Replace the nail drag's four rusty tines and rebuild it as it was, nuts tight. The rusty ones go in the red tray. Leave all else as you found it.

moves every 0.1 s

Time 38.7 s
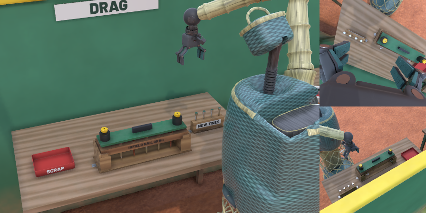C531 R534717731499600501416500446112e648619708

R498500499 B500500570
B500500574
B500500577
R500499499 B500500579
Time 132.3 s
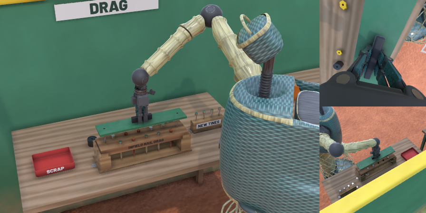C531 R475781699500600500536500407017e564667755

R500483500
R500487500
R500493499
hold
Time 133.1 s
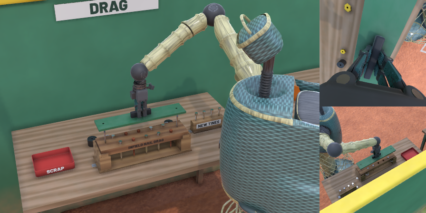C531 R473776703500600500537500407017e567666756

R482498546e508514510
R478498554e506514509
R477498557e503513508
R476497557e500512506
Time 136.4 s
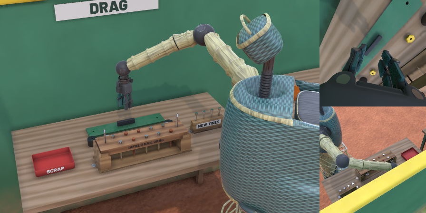C531 R448799769499600500573501432044e558694763

R506445480500472499500e519480502
R511452468500470499492
R516466455500471499500
R519479447500472499500
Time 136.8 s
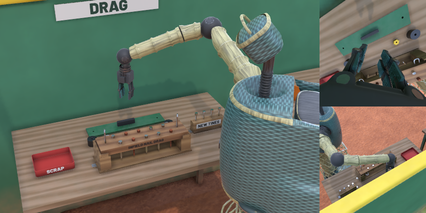C531 R452778755499600501595501469036e567685764

R520491443499474499500e512494502
R521498441499476499500e507497501
R521501441499477499500e504496500
R520501441499477500500e499495498
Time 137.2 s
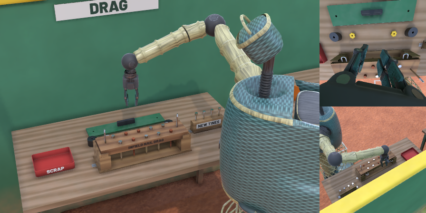C531 R461776730500600501600500507036e570682764

R521508441499475500500e494497497
R519517446500473499500e488501496
R514531460499474499500e484509497
R508540476499477499500e485515500
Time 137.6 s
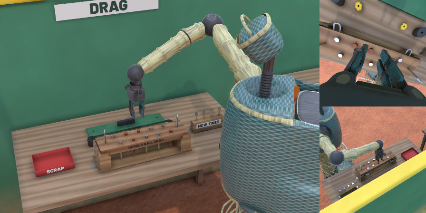C531 R468783708500600501590500544036e566682763

R504533489499484500500
R502520496499492500500
R501509499499497500500
R500504499500498500500
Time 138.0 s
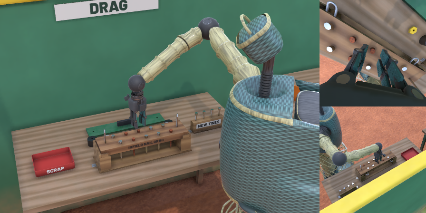C531 R470793706500600500581500558036e562686763

R500502499
hold
hold
hold
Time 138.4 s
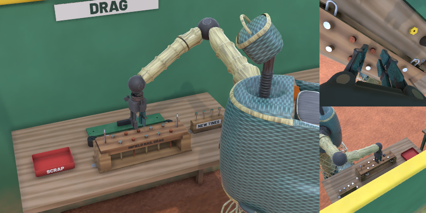C531 R470794706500600500581500559036e562686763

R499509500
R499518500
R500519500
R500515501e497509502
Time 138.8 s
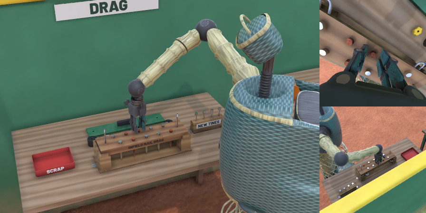C531 R469801706500600500581500559036e560688762

R500510500e498508502
R500505499e499504501
R500502499
hold
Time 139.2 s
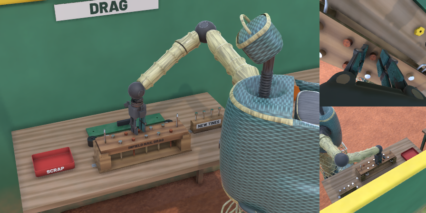C531 R469803706500600500581500559036e559691763

R501499500500500500464
hold
hold
hold
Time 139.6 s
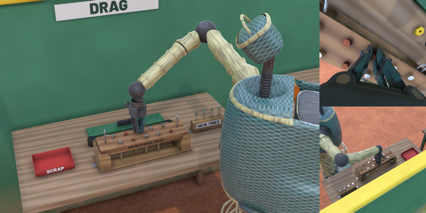C531 R469803706500600500581500559013e559691763

hold
hold
R500492499
R500481499
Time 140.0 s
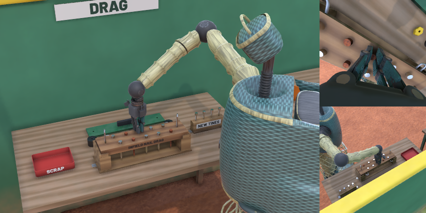C531 R469801706500600500581500559013e559690763

R500464499
R500450499e516481500
R500442499500500500500e518481500
R497440499e514479497
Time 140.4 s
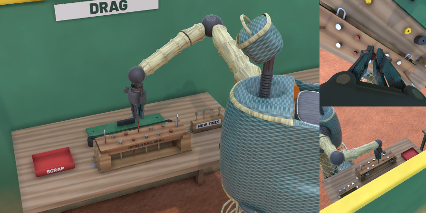C531 R469779706499600500581500559013e566683763

R484445494503500502500e499475489
R469456487507500504500e481473481
R454475480510500506500e461475471
R443492476511500508500e449479464
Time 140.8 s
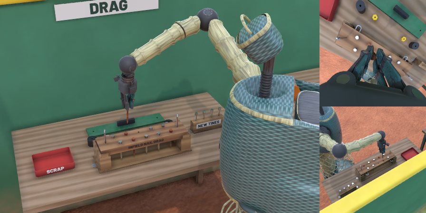C531 R454763700493599511581500559013e559672755

R440501475512500509500e446483459
R440501475513500510500e447487457
R440502475513500511500e449491455
R440505475512499511500e450495453
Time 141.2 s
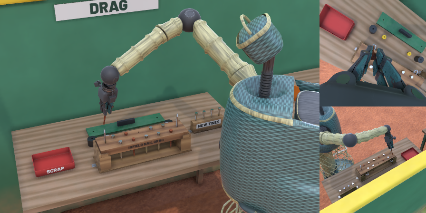C531 R427764689480593529581499558013e535666736

R440508475512499510500e451499451
R441511476513500510500e452504448
R442513476513500510500e454510447
R442515475513499511500e456515446
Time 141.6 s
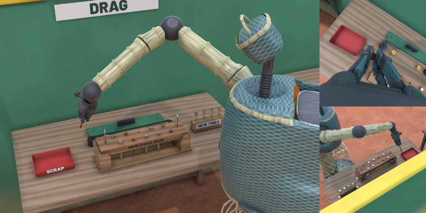C531 R401768679468583546581499558013e513668713

R442518476513499511500e458521445
R443520477512499510500e460526444
R444522477512500510500e462533443
R446525477513500510500e465540443
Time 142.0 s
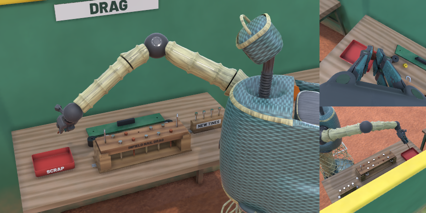C531 R376777669458568560582499558013e495680689

R451534479512499510500e468547445
R458542483511499509500e474553451
R471549488509499508500e480554461
R483550493507499506500e486550472
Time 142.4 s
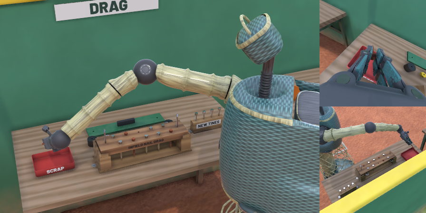C531 R360796663451553569581500558013e483702668

R493539497504499504500
R498525499502499502500
R500511500
R501504501
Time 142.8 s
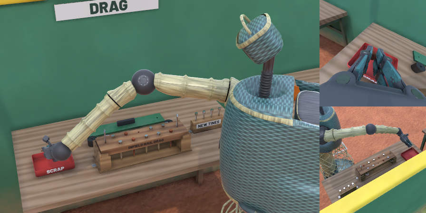C531 R358805662449550570581500559013e481713662

hold
hold
hold
hold
R499509503
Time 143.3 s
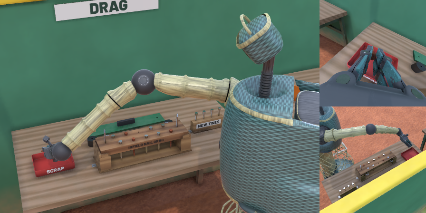C531 R358806662449550570581500559013e481713663

R498520505
R497530505e498527499
R497531505
R499528503
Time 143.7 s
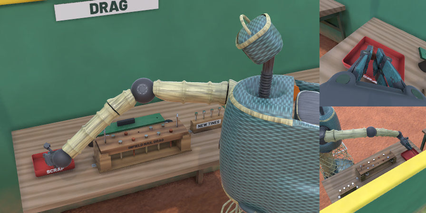C531 R357819665449550570581500559013e480723662

R500521500500500501522
R500511499
hold
hold
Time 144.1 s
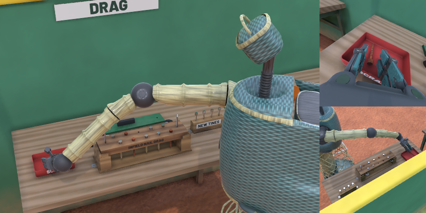C531 R357823665449550570581501559035e480728660

hold
hold
hold
R501491500500500499500
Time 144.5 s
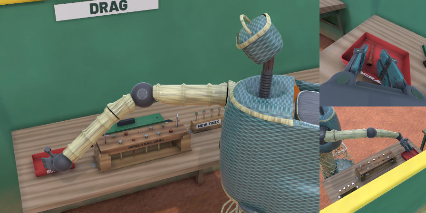C531 R357823665449550570581500559035e480728660

R501479501499500499500e502481509
R505461502497500498500e503464518
R512450504495500496500e507449526
R525445508491500493500e514437540
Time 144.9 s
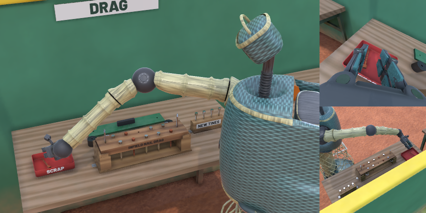C531 R361805666451556567581500559035e481712667

R538449511487500490500e521436551
R544451514485500488500e528440557
R548456515484500487500e532450559
R552462517484501488500e536460561
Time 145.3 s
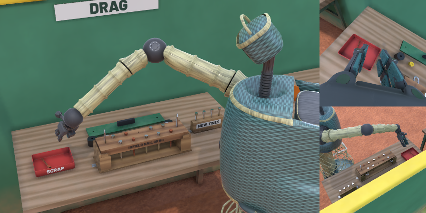C531 R381784672462577552581500559035e493686691

R555468519484501488500e540469562
R558475521484500487500e542477561
R561482523484500487500e544484560
R563491524485501488500e545493558
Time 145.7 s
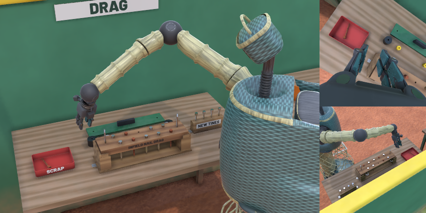C531 R407775681476592532581501559035e512675717

R563497526486501489500e546500556
R563501526487500489500e547505553
R563503526487500489500e548509550
R563508526487500489500e549514548
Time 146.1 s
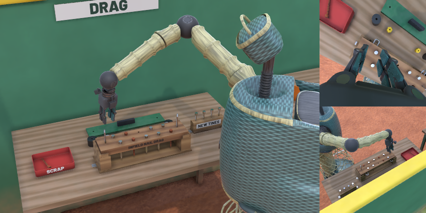C531 R435775692489599513581501559035e533676741

R559514525488500490500e546518543
R546529519491501492500e532523532
R531542513493501494500
R516538506
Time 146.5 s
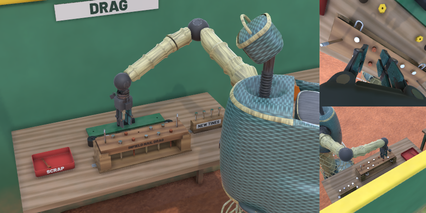C531 R453789699499600500581501559035e548685755

R505523501499500498500
R502511499
R501505499
R500502500
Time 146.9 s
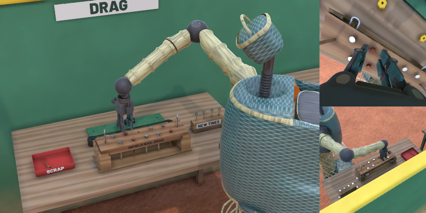C531 R453794699500600500581500559035e547687756

hold
hold
R500500499
hold
hold
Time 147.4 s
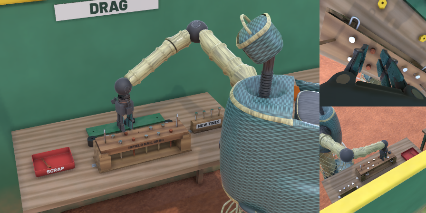C531 R453794699500600500581500559035e547688756

R500509500
R500517500e496510501
R499519499
R500516500
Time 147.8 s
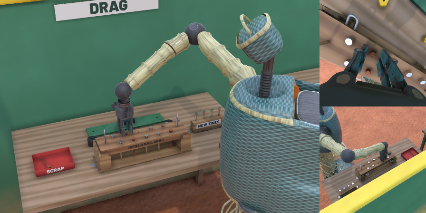C531 R453801699500600500581500559035e545691756

R500509500
R500504499
R500502499
hold
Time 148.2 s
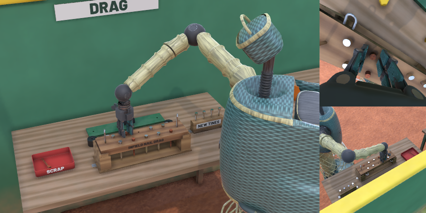C531 R453803699500600500581500559035e544692756

hold
R500499500500500500464
hold
hold
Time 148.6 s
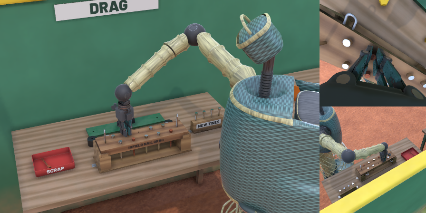C531 R453803700500600500581500559013e544692756

hold
hold
hold
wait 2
R500492499
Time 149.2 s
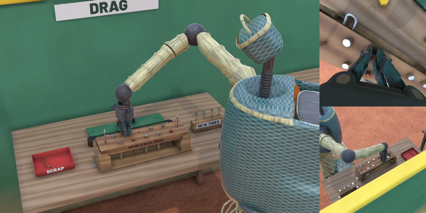C531 R453803700500600500581500559013e544692756

R500481499
R500465499e511487502
R500451499e514483502
R501442500e516478501
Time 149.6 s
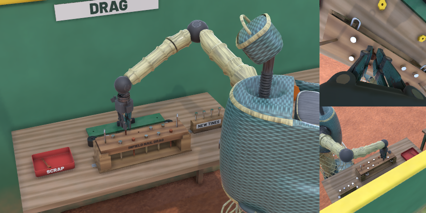C531 R453789700500600500581500559013e548686756

R498439498501500500500e513476498
R484446493504500503500
R467457487508500506500
R450476481512500508500
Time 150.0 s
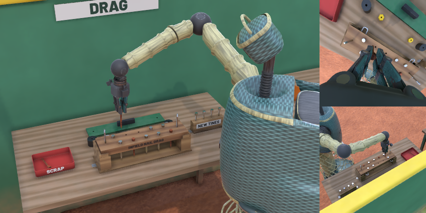C531 R446765697495600506581501559013e548675751

R440493477515500510500e451483456
R437504476516500512500e448490452
R437509476517500513500e448494448
R438513476517499513500e449499445
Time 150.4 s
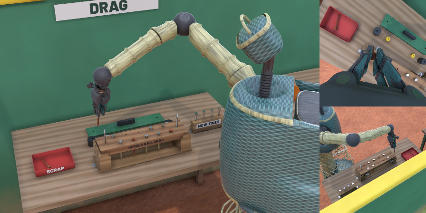C531 R419765688480594529581499558013e526669730

R438517476516499513500e451505444
R439520476516500513500e452512442
R440521477516500513500e454518440
R440523477516499513500e456525438
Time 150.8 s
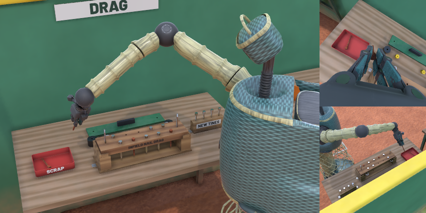C531 R392773678465579550581499558013e504674704

R442525477516499513500e459532438
R447533479516499513500e463541440
R454542482514499512500e467550444
R467551487511499509500e475553456
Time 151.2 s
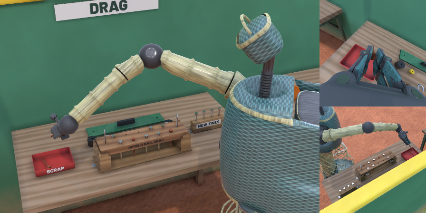C531 R368786669453559566581500558013e487692678

R481552492508499507500e482550469
R492542497505499505500e489537481
R498527499503499502500e494524491
R500513500e498511497
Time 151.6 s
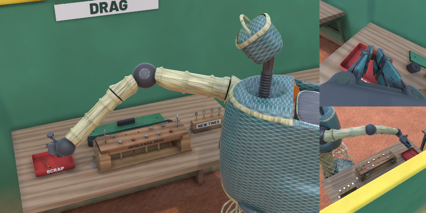C531 R362804667449550570581500559013e482709669

R501505500
hold
hold
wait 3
R501500500
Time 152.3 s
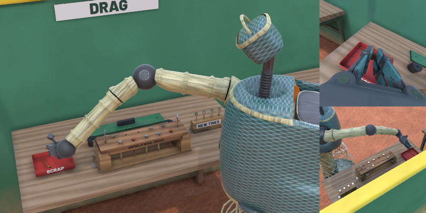C531 R363805667449550570581500559013e482709669

hold
R500500500
hold
R500502500
R500510500
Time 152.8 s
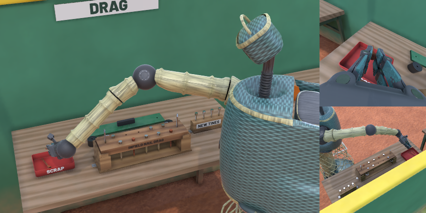C531 R363806667449550570581500559013e482710669

R500519500
R500528499e497522495
R500531499500500501500e497527497
R501528500
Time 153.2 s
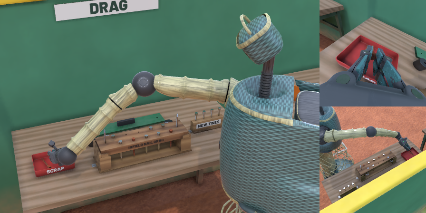C531 R363817667449550570581500559013e481719667

R501521500500500500522
R501511499
hold
hold
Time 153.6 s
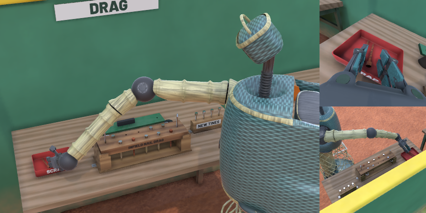C531 R363823667449550570581500559035e480723666

hold
R500500500
hold
hold
hold
